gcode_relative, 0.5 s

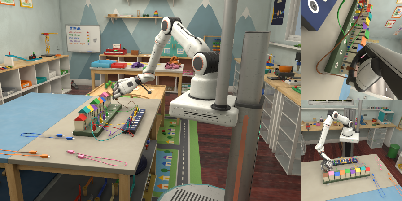R 740 -160 846, 81 -7 -58, 10 100 0, 0, tips 24 51 154, 27 80 157, 9 65 89, -14 61 79, -31 59 72. Base. Camera -274 1303 1338, 43 -86 -28, -89 -45 2

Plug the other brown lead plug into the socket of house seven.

G91 G1 X1.1 Y-0.2 Z-15.4 A0.3 B0.5 C0.2 S0.0
M100 (thumb) -0.9 -5.0 3.0
M100 (index) -1.6 5.3 3.6
M100 (middle) 0.0 0.0 -1.1
